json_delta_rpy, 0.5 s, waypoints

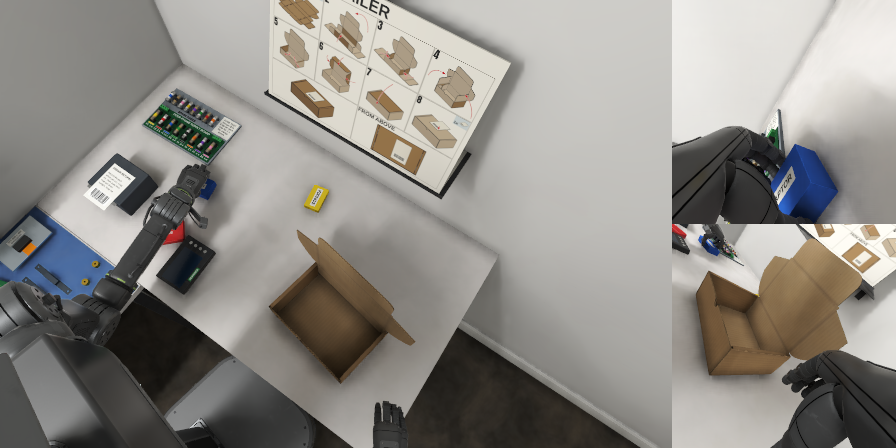R 344 -260 131, 13 11 -98, 74 65 17, 78, tips 12 -6 105, 18 85 106, 3 85 105, -11 85 102, -24 84 88. L 434 498 20, 7 40 -91, -91 -35 -22, 48, tips 13 -9 105, 18 -69 105, 3 -70 105, -10 -66 103, -23 -66 91. Base. Camera 321 -158 1112, 26 27 -93, 72 -70 0

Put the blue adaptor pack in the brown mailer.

{"right": {"position": {"x": 0.2, "y": 0.1, "z": 0.0}, "thumb": {"thumb_x": 0.1, "thumb_y": 0.1, "thumb_z": 0.0}, "index": {"index_x": -0.1, "index_y": -0.2, "index_z": -0.1}, "middle": {"middle_x": 0.0, "middle_y": 0.2, "middle_z": 0.0}, "ring": {"ring_x": 0.0, "ring_y": 0.2, "ring_z": 0.0}, "little": {"little_x": -0.1, "little_y": 0.2, "little_z": 0.2}}, "left": {"position": {"x": 0.2, "y": 0.3, "z": 13.8}, "rotation": {"roll": 0.0, "pitch": -0.1, "yaw": 0.0}, "grip": 0.41, "thumb": {"thumb_x": 0.0, "thumb_y": -14.8, "thumb_z": -2.0}, "index": {"index_x": -0.1, "index_y": 8.7, "index_z": -0.8}, "middle": {"middle_x": 0.7, "middle_y": 8.2, "middle_z": -1.1}, "ring": {"ring_x": 0.2, "ring_y": 4.0, "ring_z": -0.1}, "little": {"little_x": 0.0, "little_y": 2.1, "little_z": 0.0}}, "base": {"forward": 0.0, "left": -0.3, "turn_left": 0.0}}
